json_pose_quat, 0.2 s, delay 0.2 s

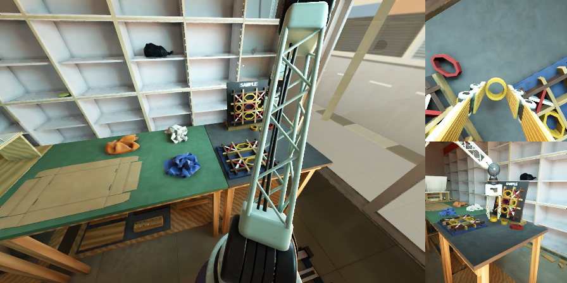R 345 -781 94, 0 -1 -100, -32 95 -1, 57. Base. Camera 37 145 651, 52 -59 -61, -75 -66 0
{"arm": {"position": [0.345, -0.781, 0.094], "rotation": [0.000, 0.163, -0.987, 0.004], "gripper": 0.057}, "base": [0.000, 0.000, 0.000]}

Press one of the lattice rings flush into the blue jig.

{"arm": {"position": [0.308, -0.693, 0.102], "rotation": [0.001, 0.176, -0.984, -0.001], "gripper": 0.049}}
